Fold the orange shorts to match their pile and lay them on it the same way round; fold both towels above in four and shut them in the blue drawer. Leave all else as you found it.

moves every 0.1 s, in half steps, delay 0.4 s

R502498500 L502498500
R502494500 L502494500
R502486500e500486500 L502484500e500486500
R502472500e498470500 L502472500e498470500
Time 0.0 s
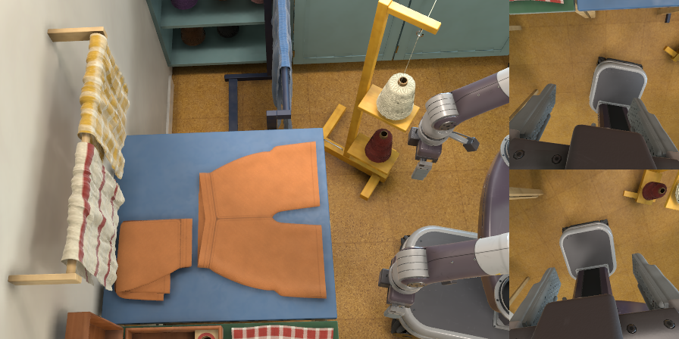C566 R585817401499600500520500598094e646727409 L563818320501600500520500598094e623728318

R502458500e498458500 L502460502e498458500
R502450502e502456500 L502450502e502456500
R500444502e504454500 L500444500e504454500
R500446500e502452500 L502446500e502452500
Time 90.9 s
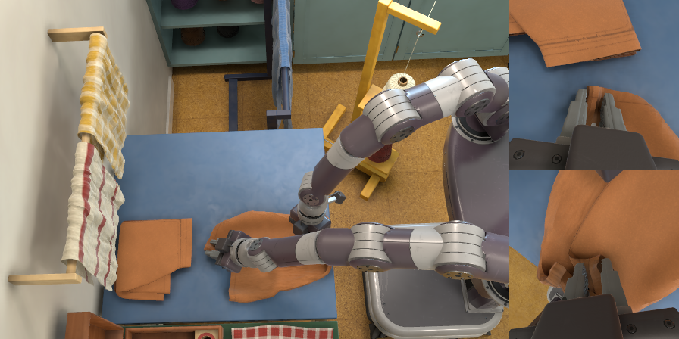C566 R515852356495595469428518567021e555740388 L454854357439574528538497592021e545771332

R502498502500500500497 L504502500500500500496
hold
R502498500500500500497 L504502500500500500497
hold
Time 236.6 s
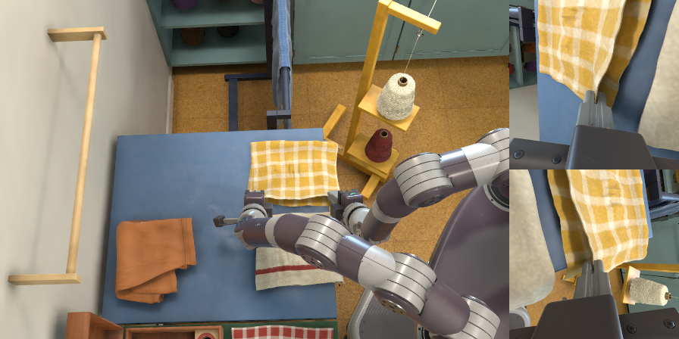C566 R534853392468569565502432573003e568746357 L484852393502573568498568427002e521757330

hold
hold
hold
R501488490498500500500 L503488492498500500500
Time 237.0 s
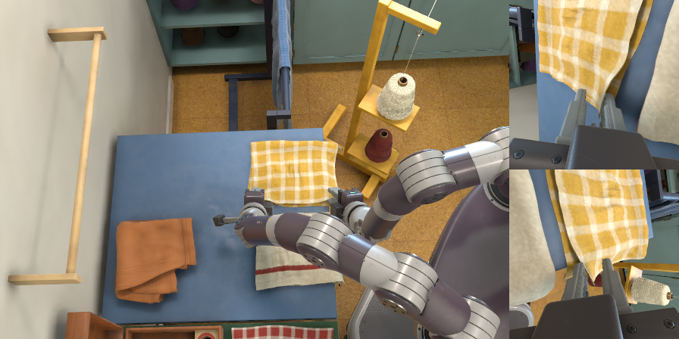C566 R534851391468571563502434575022e569744358 L484851392502575566498566425022e521755330

R502478478496500500500 L504478482496500500500
R503472472494500501500 L504472476494500501500
R504470474494500501500 L504472476494500501500
R502470480498498500500 L502470476
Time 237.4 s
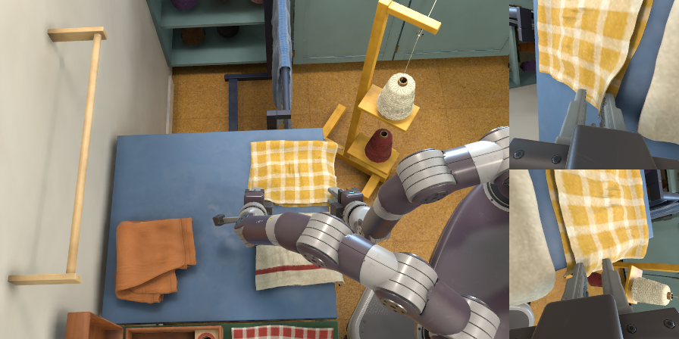C566 R534851391468571563502434575022e569743358 L484851392502575566498566425022e521755330

R501470490502494500500 L502470476500496500500
R498468498506490501500 L504470476504490502500
R496466504510484501500 L504466476510486501500
R495462507516480503500 L504462474514482501500
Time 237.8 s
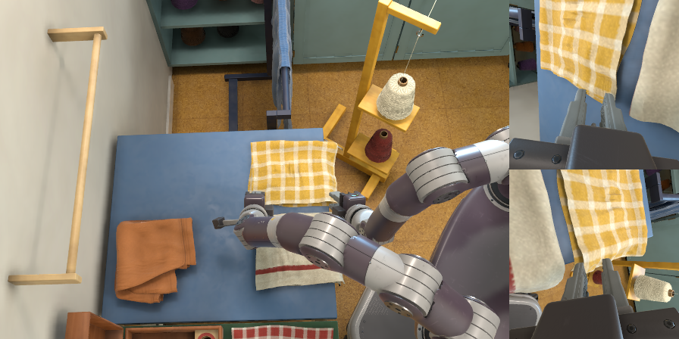C566 R534845385467573560502437578022e572738356 L485845387502578563498563423022e522749328

R493458511518478502500 L504460474518480502500
R489460513520476502500 L503460472520478502500
R487462517520474504500 L503460472520476502500
R486466519522472504500 L501464472520476502500
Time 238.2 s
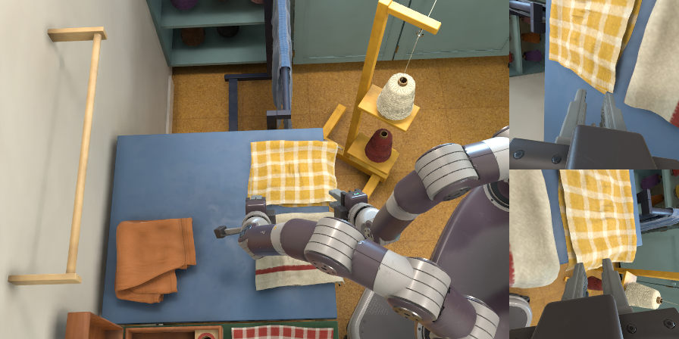C566 R533838385461569561495433574022e575733355 L485838381496574567504567426022e524742324

R484472520524470504500 L502470474522474502500
R480480518525470506500 L498478474522472504500
R475488514521470510500 L492484477520472504500
R471492513519470514500 L490490479519470506500
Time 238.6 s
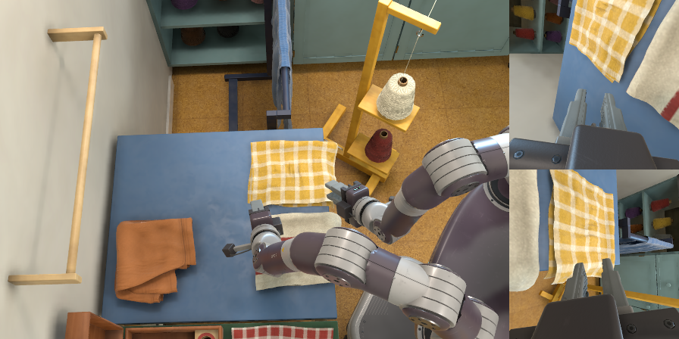C566 R530830388448559562484422561022e578730356 L485830375482564575514577438022e528736317

R465494513520470516500 L490494479517470511500
R461496516518472516500 L490496481513470511500
R459496514517472514500 L490496481513472511500
R459496512515474515500 L492494483513474511500
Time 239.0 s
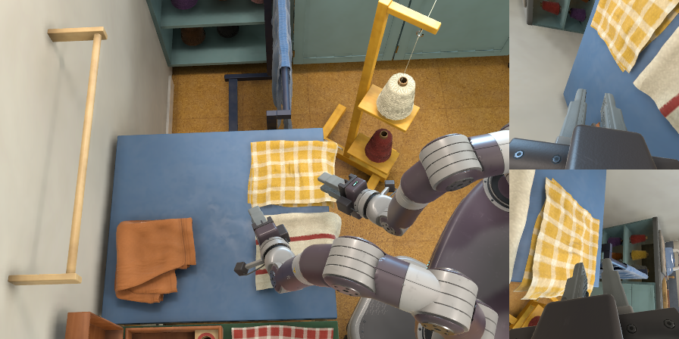C566 R525826391432545558477412542022e577732360 L484826369465551579523586455022e531734313

R459496512513476513500 L495494484511474509500
R463498511513480511500 L495496488511478507500
R465498511513482511500 L495498488509480507500
R467498509511484511500 L497498490509482507500
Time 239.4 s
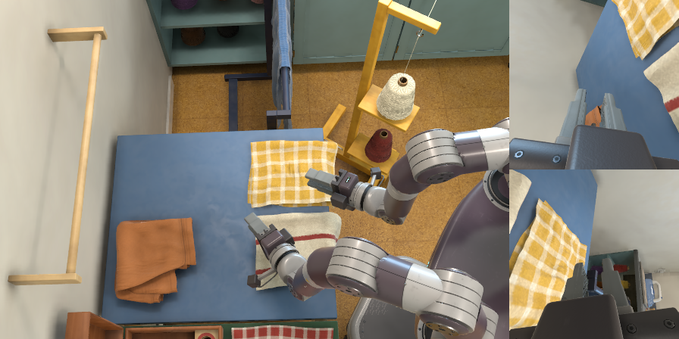C566 R516825394417530547480405525022e572739366 L482826365445539574524592469022e533737313

R471500509509484509500 L497498494507486505500
R476500506507488505500 L497498494506488503500
R480500506507490505500 L500498496506488503500
R482500504507490505500 L500498496505490506500
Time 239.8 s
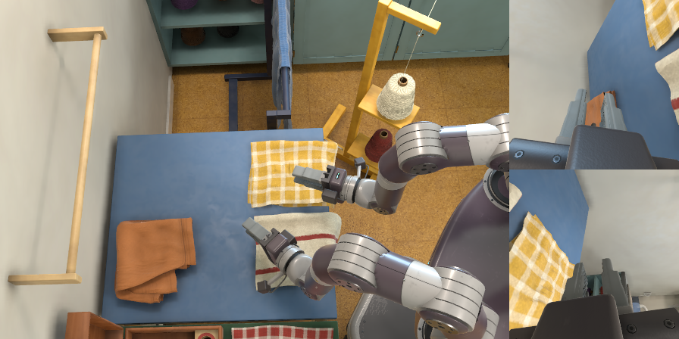C566 R507825396409518536486402513022e569746374 L480825362432531566523595480022e534741316

R484500505504492504500 L500498496502492504500
R492498503502496502500 L502498498502496502500
hold
L502498500
